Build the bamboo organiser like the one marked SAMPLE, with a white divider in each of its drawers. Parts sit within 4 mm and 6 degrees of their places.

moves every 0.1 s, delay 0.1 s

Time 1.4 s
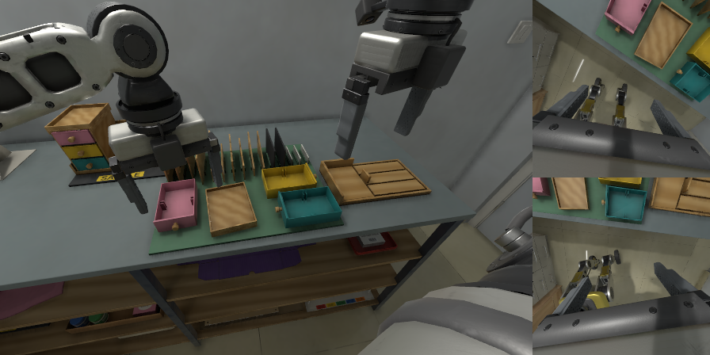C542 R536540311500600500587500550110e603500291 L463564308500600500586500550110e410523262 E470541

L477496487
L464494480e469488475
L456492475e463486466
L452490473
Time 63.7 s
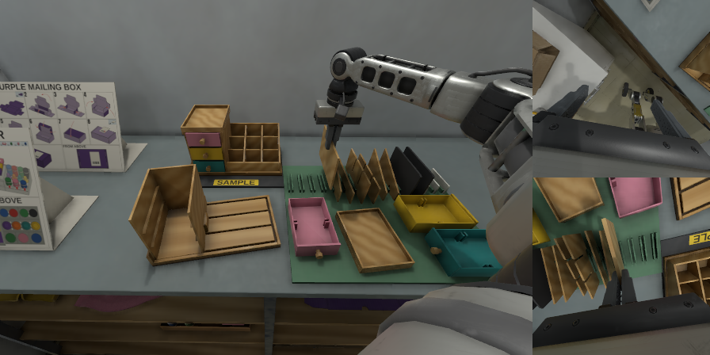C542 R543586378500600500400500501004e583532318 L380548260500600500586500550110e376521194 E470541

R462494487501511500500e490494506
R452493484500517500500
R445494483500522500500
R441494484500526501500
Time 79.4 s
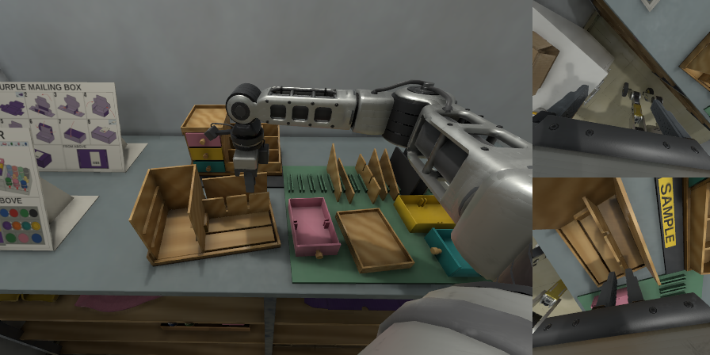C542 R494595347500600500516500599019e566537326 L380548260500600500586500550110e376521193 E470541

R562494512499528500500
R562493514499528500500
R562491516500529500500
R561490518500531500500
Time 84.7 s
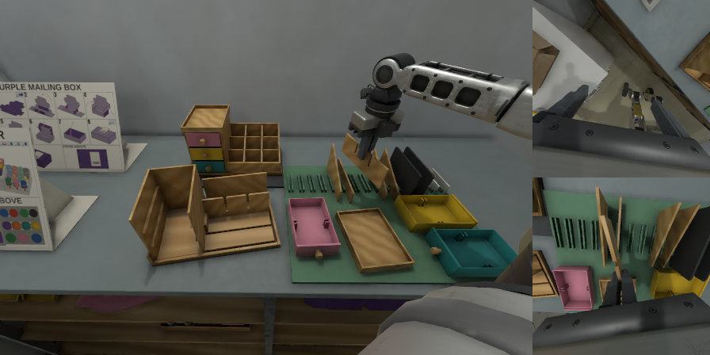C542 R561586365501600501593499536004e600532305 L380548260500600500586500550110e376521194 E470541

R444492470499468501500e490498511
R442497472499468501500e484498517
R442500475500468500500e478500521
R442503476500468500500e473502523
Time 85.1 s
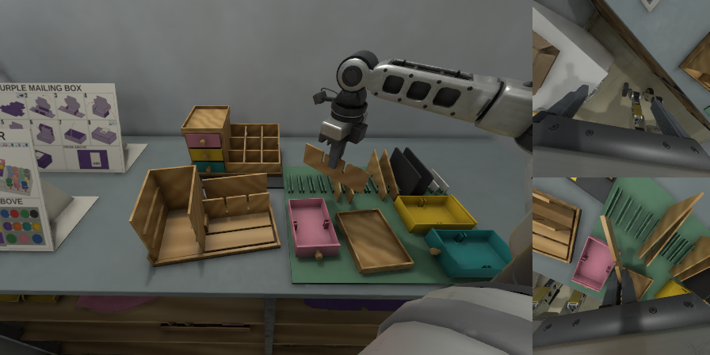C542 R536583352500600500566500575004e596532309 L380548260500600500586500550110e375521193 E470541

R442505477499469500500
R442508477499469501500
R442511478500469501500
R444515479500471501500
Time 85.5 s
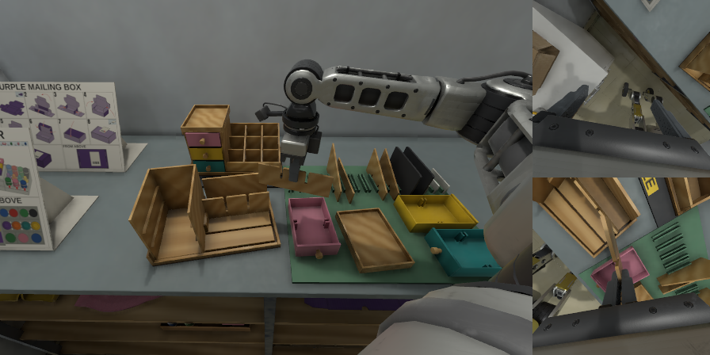C542 R508586340500600500518500598004e577534322 L380548260500600500586500550110e376521194 E470541

R447520481500474500500e455508517
R455524486500480500500e460509512
R464526490500486501500e468511507
R475528494500492501500e475511504
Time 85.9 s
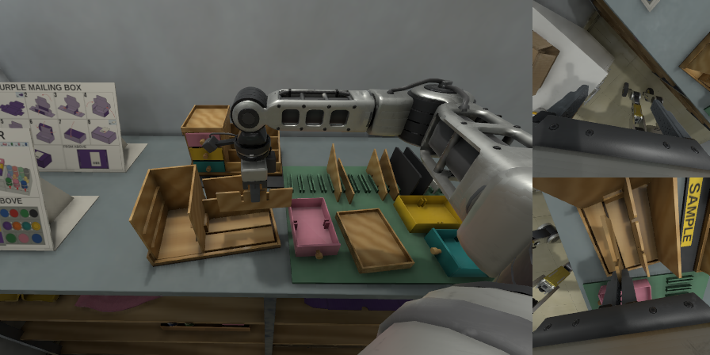C542 R488597333500600500486500599004e560539327 L380548260500600500586500550110e376521193 E470541

R483528497e482511502
R489523498e489512500
R493517499
R497509500
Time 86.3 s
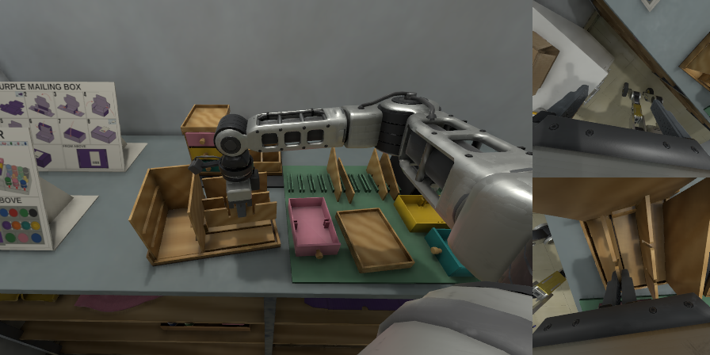C542 R482606332500600500483500599004e554542327 L380548260500600500586500550110e376521194 E470541

R499503500
hold
hold
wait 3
R497505500500499500500
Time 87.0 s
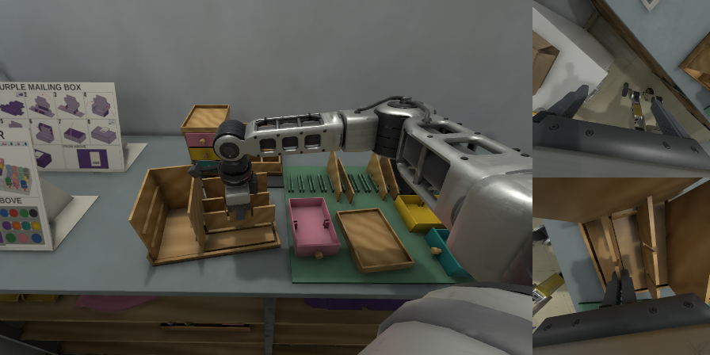C542 R482607332500600500484500599004e553543327 L380548260500600500586500550110e376521193 E470541

R495511499
R496512499
R499509500
R500508500
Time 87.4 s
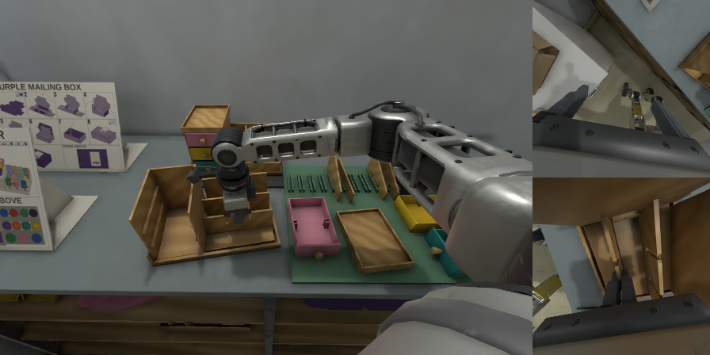C542 R480612332500600500483500598004e552546327 L380548260500600500586500550110e376521193 E470541

R500508500
R500505500
R500502500
hold
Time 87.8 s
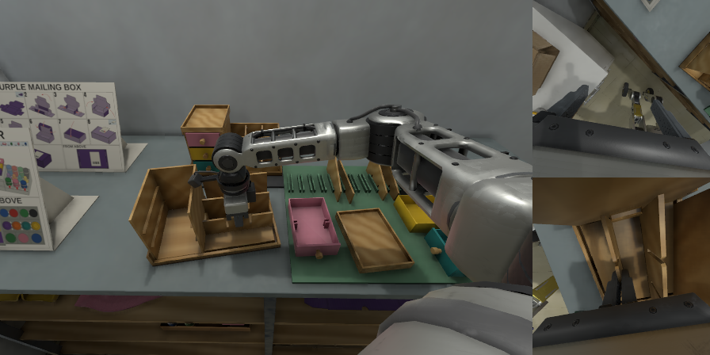C542 R480614332500600500483500599004e551547327 L380548260500600500586500550110e376521194 E470541

hold
hold
R500500500500500500512
hold
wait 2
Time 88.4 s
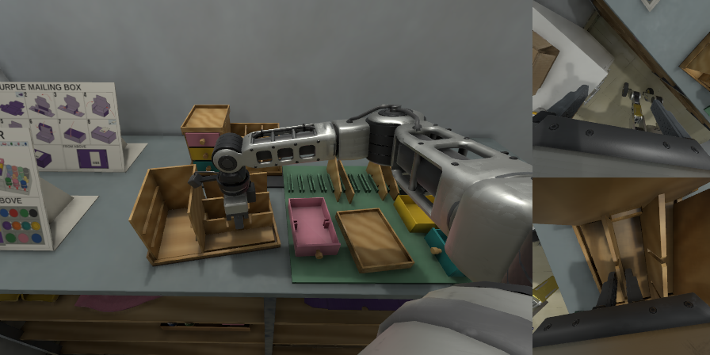C542 R480614332500600500483500599016e551547327 L380548260500600500586500550110e376521193 E470541

R500495500
R500485500
R500475500
R500470500
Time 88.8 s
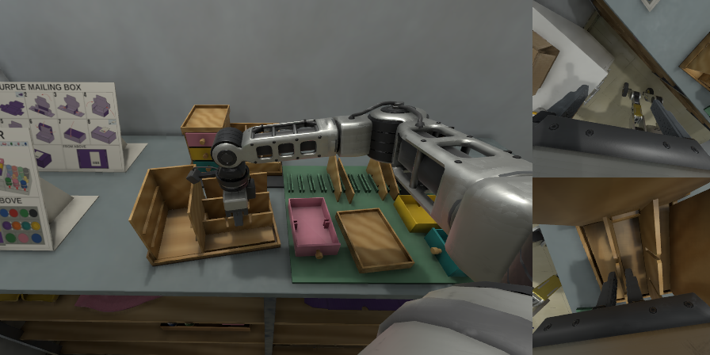C542 R480608332500600500483500598016e552544327 L380548260500600500586500550110e376521193 E470541

R503472501500505500500
R508479502500512500500
R518481505500518500503
R530478509500523500500e527486497
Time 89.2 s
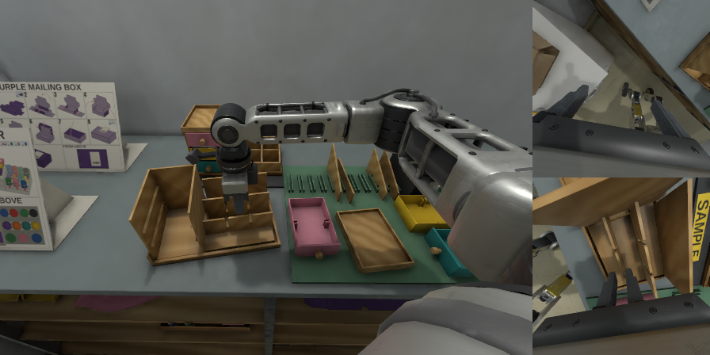C542 R484597333500600500499500600019e556540328 L380548260500600500586500550110e376521193 E470541

R541477513500527500500
R549478517499530500500
R553482520499532500500
R554486523500532500500
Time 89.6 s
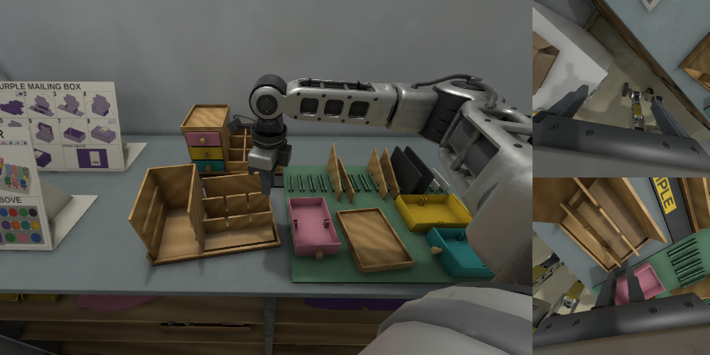C542 R505587340499600500543500590019e575535323 L380547260500600500586500550110e376521194 E470541

R552490526500531499500
R551493528499531499500
R550496530500532500500e523494485
R549499534500532500500
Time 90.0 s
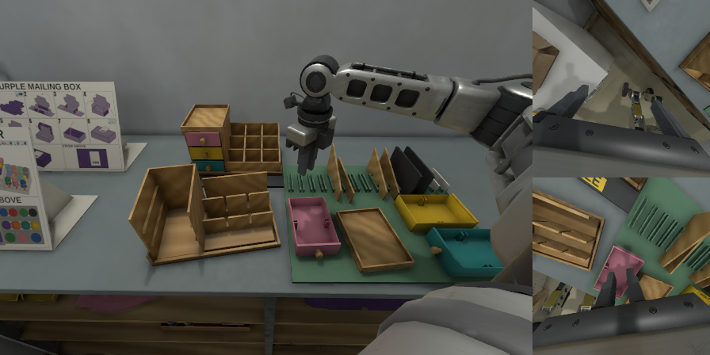C542 R527584353500600500580500560019e589533315 L380548260500600500586500550110e376521194 E470541

R547503536500530500500
R545510536500528500500
R542517534500524499500
R538525530500520499500
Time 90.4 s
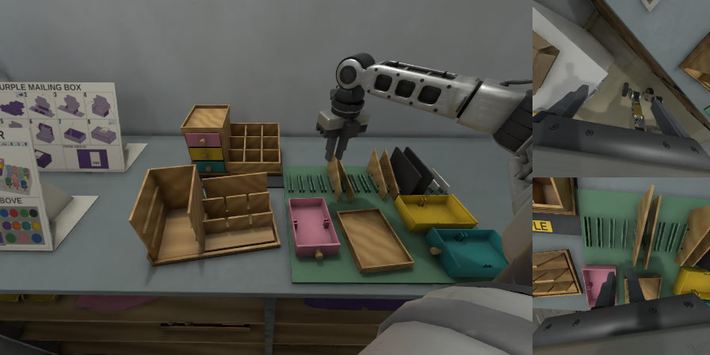C542 R547588368500600499598501521019e592534312 L380548260500600500586500550110e376521193 E470541

R532530525501516500500
R526531519501511500500
R518527513501507500500
R511519508501504499500
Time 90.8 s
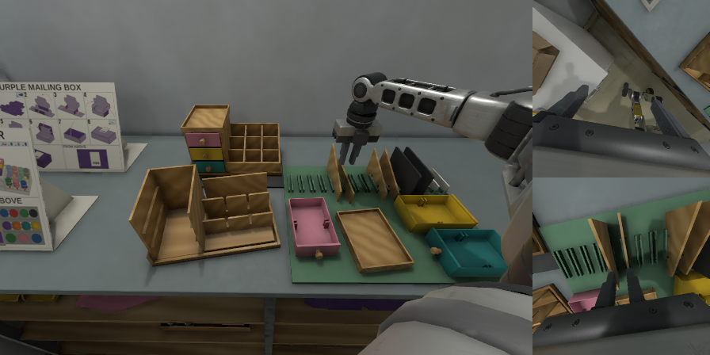C542 R559601377499600500600501502019e591537313 L380548260500600500586500550110e375521193 E470541

R506511505
R502504502500500500500
hold
R499500500
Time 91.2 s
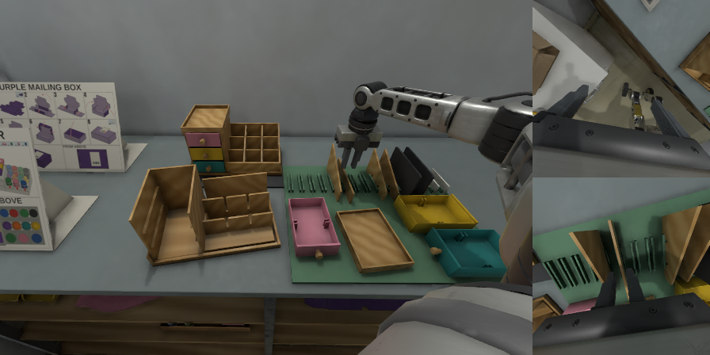C542 R561604379500600500600500501019e590538314 L380548260500600500586500550110e376521193 E470541

hold
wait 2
R500508499
R500517499e499501500
R500522500
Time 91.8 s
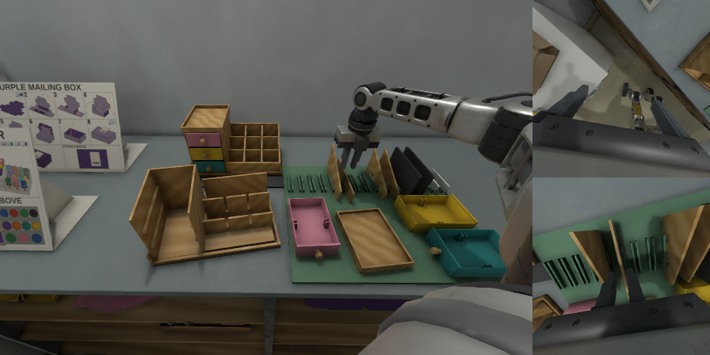C542 R561606378500600500600500501019e590538314 L380548260500600500586500550110e376521194 E470541

R500521501
R500519500
R500515499
R500509499
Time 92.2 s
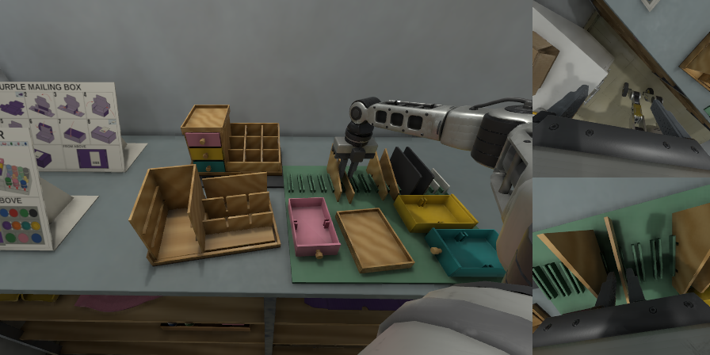C542 R561615378500600500600500501019e588541315 L380548260500600500586500550110e376521194 E470541

R500503500
hold
R500499500500500500481
hold
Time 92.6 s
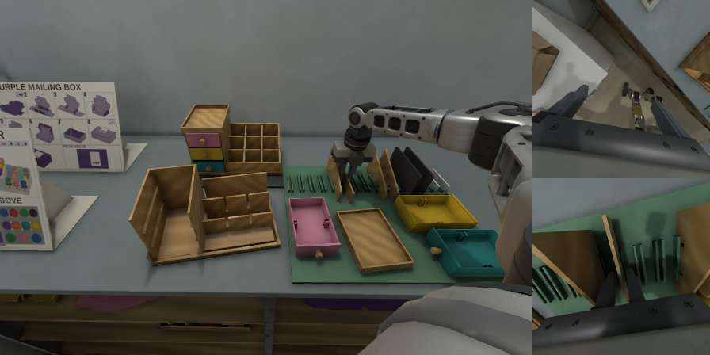C542 R561617378500600500600500501019e588541315 L380548260500600500586500550110e376521194 E470541

hold
hold
R499499500
R500492500
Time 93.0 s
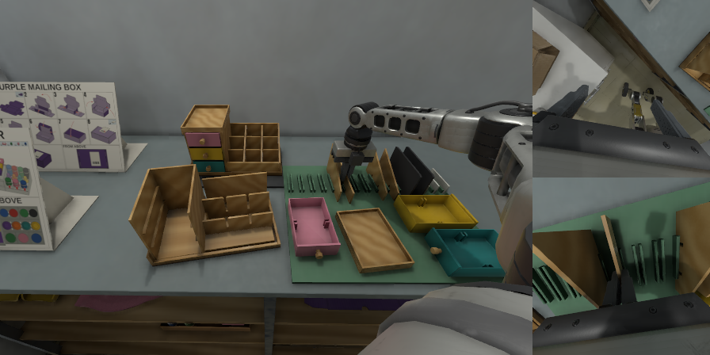C542 R561616378500600500600500500004e588541315 L380548260500600500586500550110e376521193 E470541

R500483501
R500474501
R500470500
R500474500
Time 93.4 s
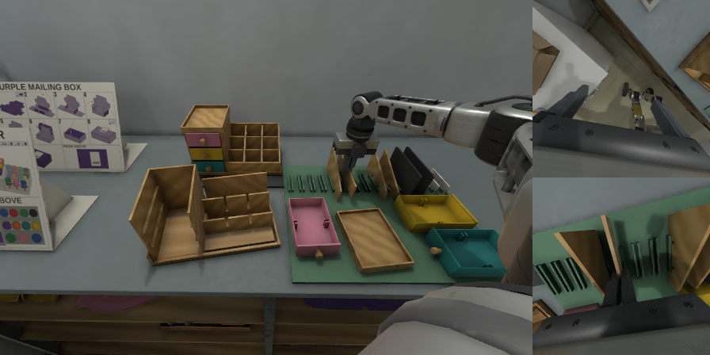C542 R561606378500600500600500501004e590538314 L380548260500600500586500550110e376521194 E470541

R500483499
R500492499
R500497500
hold
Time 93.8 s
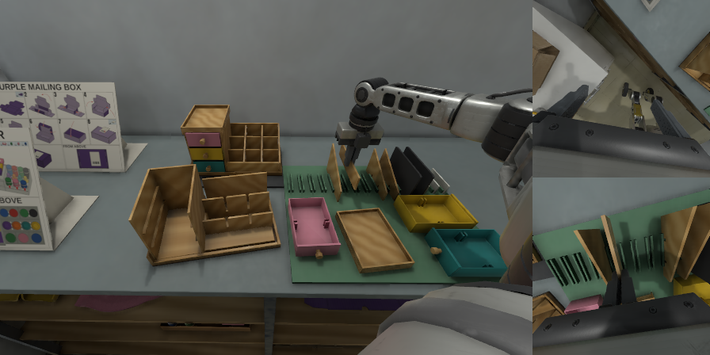C542 R561601378500600500600500501004e591537313 L380548260500600500586500550110e376521194 E470541

hold
hold
R501491492
R501481481
R498474471500494500500
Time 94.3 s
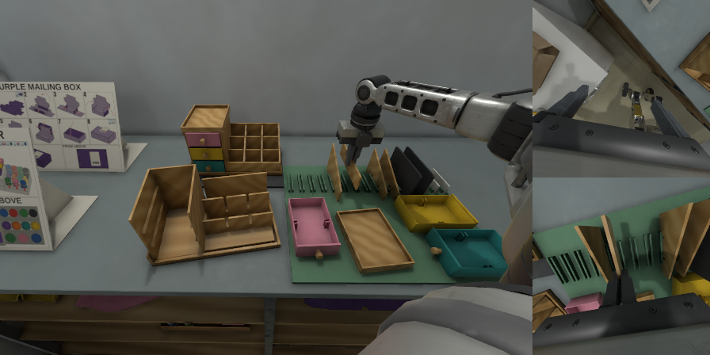C542 R561599376500600500600500501004e592536312 L380548260500600500586500550110e376521193 E470541

R493472464500487500500
R484475461500480500500
R475480460499473500500
R465485461499469500500
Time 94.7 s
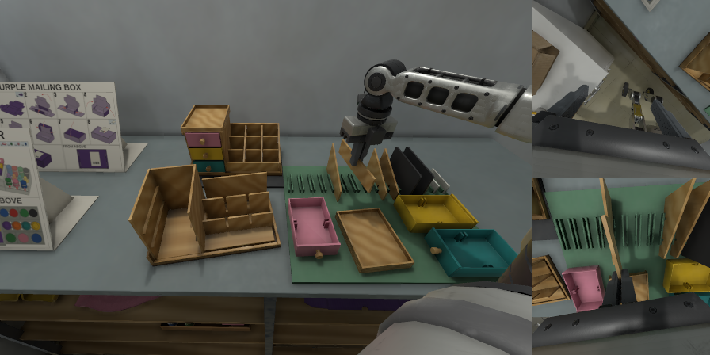C542 R554587358500600501596500529004e602532303 L380548260500600500586500550110e375521194 E470541

R457489463499467500500
R450495465499466500500e489499514
R446500468499466500500e482500520
R444505470500467500500e473504525
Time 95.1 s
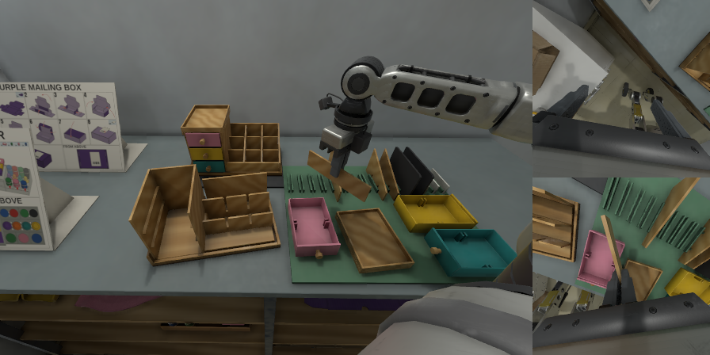C542 R537584344500600500574500567004e599532306 L380548260500600500586500550110e376521194 E470541

R443508472500467500500e467504528
R443512474500467500500e462506528
R443515475500468501500e455508527
R445520475499469501500
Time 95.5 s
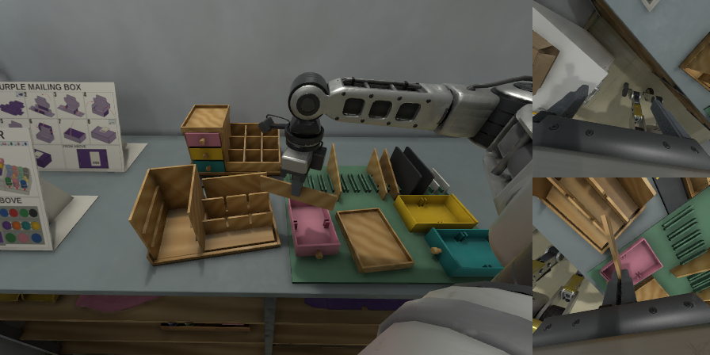C542 R509589330500600500526500597004e580535320 L380548260500600500586500550110e376521194 E470541

R448523476500470500500
R457524480500474500500
R467524484500480501500
R477526490500489501500
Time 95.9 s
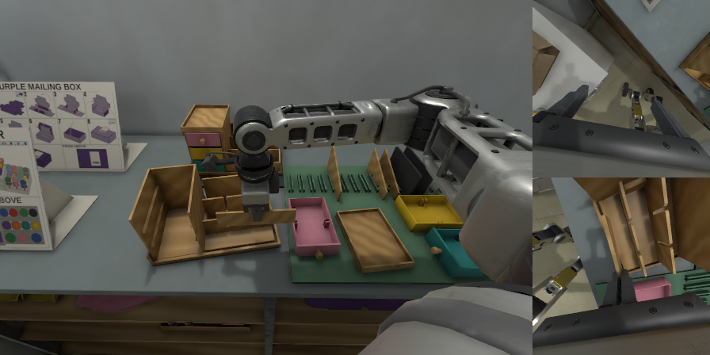C542 R491598322501600500490500599004e565539326 L380548260500600500586500550110e376521194 E470541

R484527495500496500500
R490523498500499500500
R493518499
R496510499
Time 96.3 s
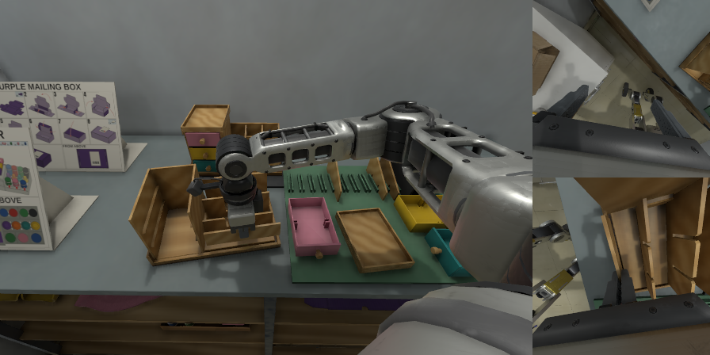C542 R485609320500600500483500599004e556545327 L380548260500600500586500550110e376521194 E470541

hold
hold
hold
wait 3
R498505500
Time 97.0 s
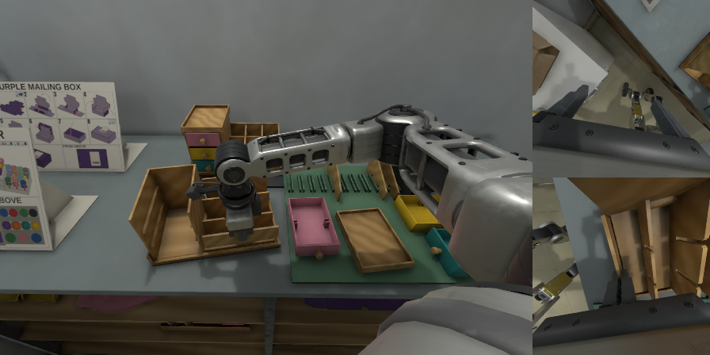C542 R484610319500600500483500599004e555546327 L380548260500600500586500550110e376521194 E470541

R495511500
R496512500
R498510500
R500508500
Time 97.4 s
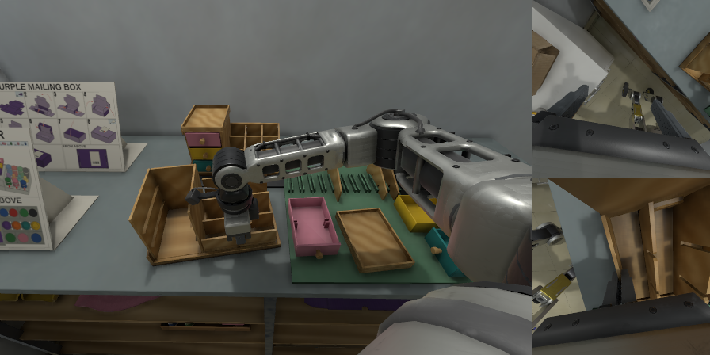C542 R483615319500600500483500599004e553549326 L380548260500600500586500550110e376521194 E470541

R500508500
R500505500
R500502500
hold
